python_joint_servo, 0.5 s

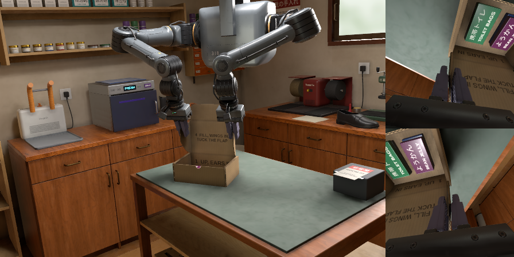R joints 91 26 -113 104 -71 15 -11, 362 -117 1011, -33 2 -94, -4 -100 -1, 12. L joints 91 23 -113 103 -70 15 -9, 360 98 1011, -34 -3 -94, 5 -100 1, 13. Torso joints 719. Base. Camera 1651 575 1359, -87 -44 -22, -44 90 -7
right.servo_j([1.591, 0.453, -1.978, 1.822, -1.235, 0.255, -0.192])
right.gripper.move(0.012)
left.servo_j([1.584, 0.408, -1.969, 1.800, -1.224, 0.268, -0.155])
left.gripper.move(0.013)
torso.move(0.719)
base.move(0.000, 0.000, 0.000)

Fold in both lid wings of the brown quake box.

right.servo_j([1.578, 0.480, -1.968, 1.817, -1.227, 0.262, -0.152])
right.gripper.move(0.058)
left.servo_j([1.572, 0.439, -1.959, 1.806, -1.217, 0.263, -0.108])
left.gripper.move(0.072)
torso.move(0.720)
base.move(0.000, 0.000, -0.001)
